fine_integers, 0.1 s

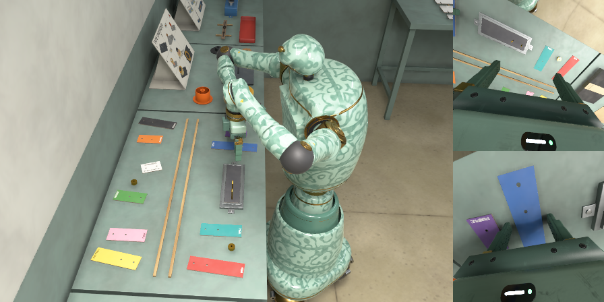R 324 -149 16, -1 0 -100, 24 97 0, 73. L 393 214 302, 0 0 -100, 0 100 0, 110. Base. Camera 584 1379 1251, -11 -76 -64, -99 13 1
32432,-14880,1583,-3712,-31102,-33,7301,39273,21449,30247,16,-31413,12,11000,0,0,0

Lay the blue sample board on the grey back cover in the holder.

32397,-14895,1290,-3718,-31108,-44,7301,39263,21442,30252,15,-31419,11,11000,-1,0,0
